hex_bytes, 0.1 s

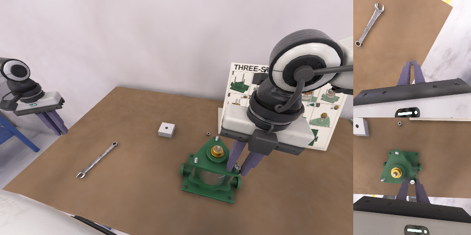R 150 323 171, 0 100 0, 94 0 -34, 22. L -468 425 381, 0 100 0, -95 0 -32, 12. Base. Head 21 43. Camera 480, 0 68 74, 100 0 0

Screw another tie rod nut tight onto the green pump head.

8018057FD7FE7FA53DD3F800800800800800800FF1800800800800800
